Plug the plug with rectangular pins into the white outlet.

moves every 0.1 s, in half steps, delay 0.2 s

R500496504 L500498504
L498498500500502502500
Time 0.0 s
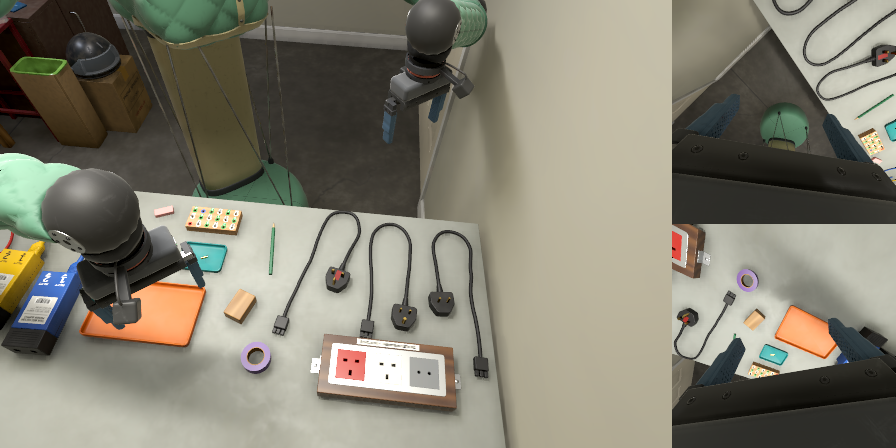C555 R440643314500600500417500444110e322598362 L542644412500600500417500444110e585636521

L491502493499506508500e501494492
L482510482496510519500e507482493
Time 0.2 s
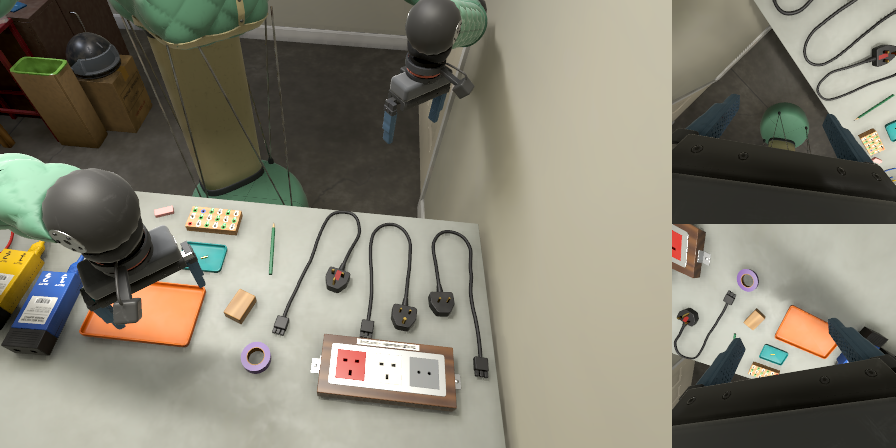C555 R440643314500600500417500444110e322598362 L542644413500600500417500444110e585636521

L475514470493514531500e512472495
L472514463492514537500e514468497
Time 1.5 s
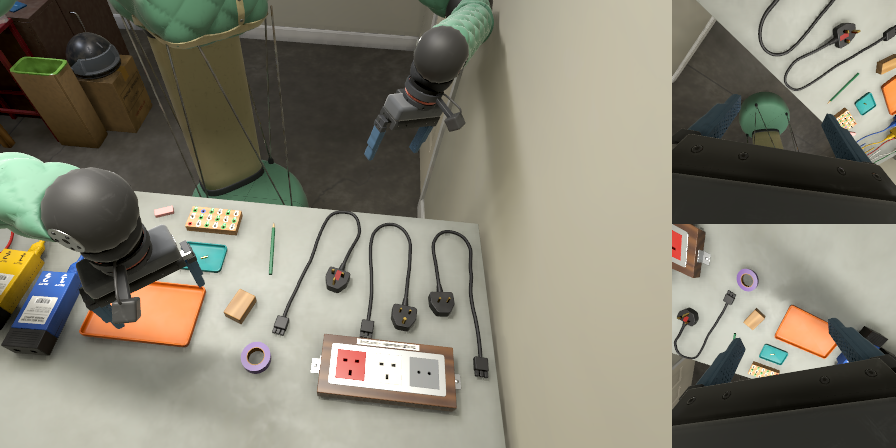C555 R440643314500600500417500444110e322598362 L530652400472595492416471454096e587633520

L491504507483506532500
L494498505487504526500
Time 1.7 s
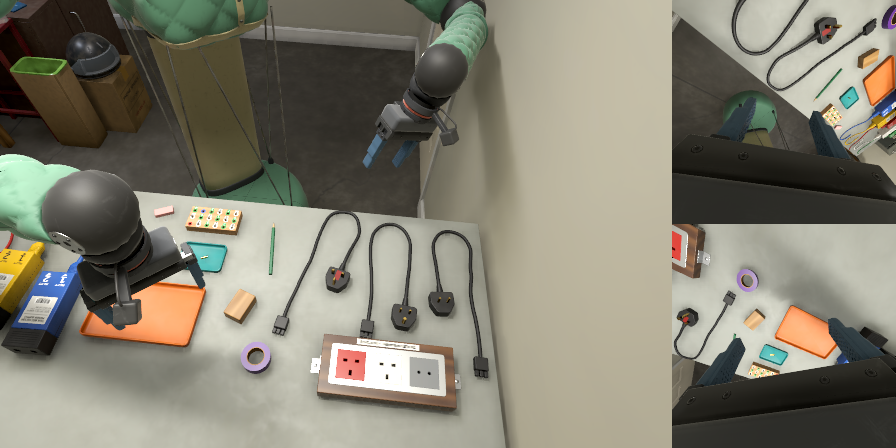C555 R440643314500600500417500444110e322598362 L527655398460590486420458458070e585638523

L496496500492502517500
L496496500495502509500
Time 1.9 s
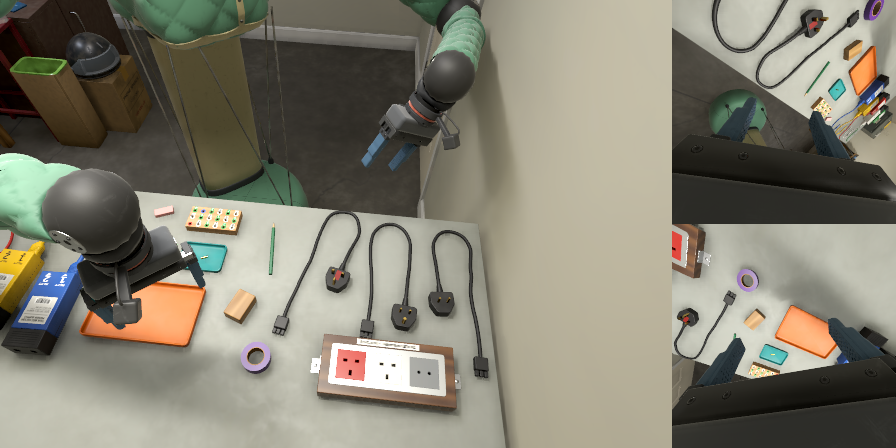C555 R440643314500600500417500444110e322598362 L526656399448584482425446463070e584642528

hold
hold
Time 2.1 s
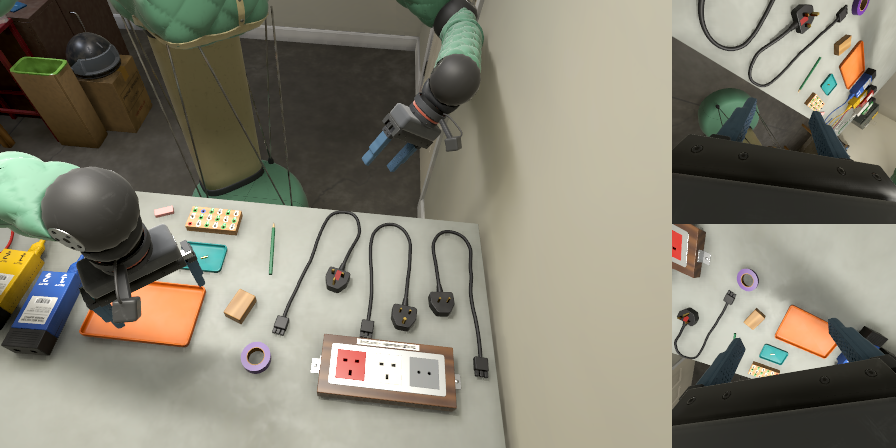C555 R440643314500600500417500444110e322598362 L525656399443580480428440466070e583644529

hold
hold
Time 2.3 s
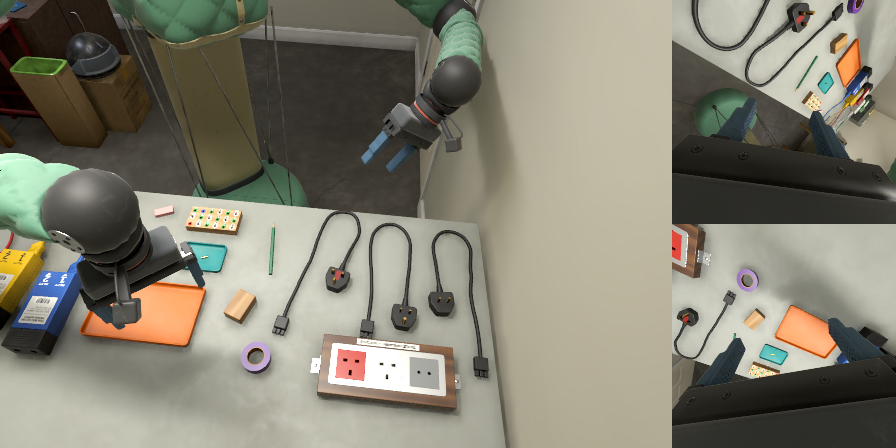C555 R440643314500600500417500444110e322598362 L525656398442579479429438467070e582645530

hold
L500498504
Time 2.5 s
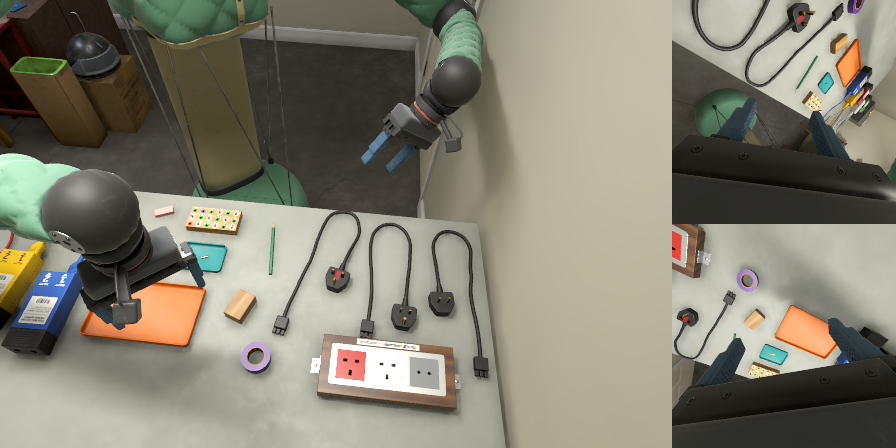C555 R440643314500600500417500444110e322598362 L525656398442579479429438467070e583645530

L501496506
hold
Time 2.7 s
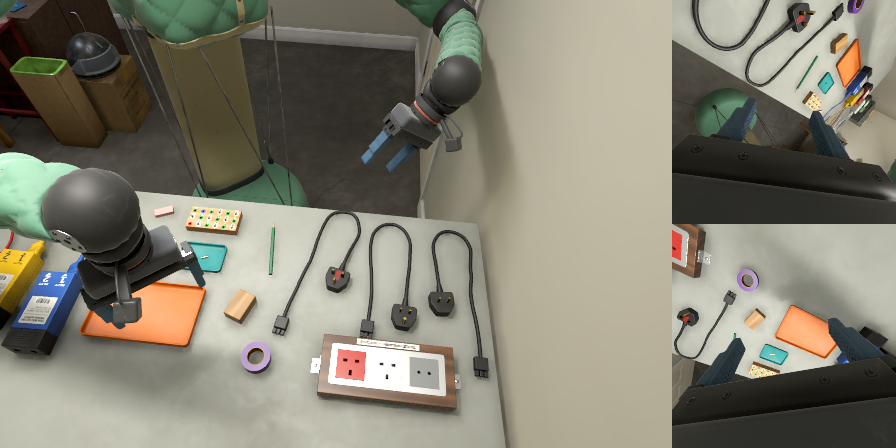C555 R440643314500600500417500444110e322598362 L525656398442579479429438467070e583645530

hold
hold
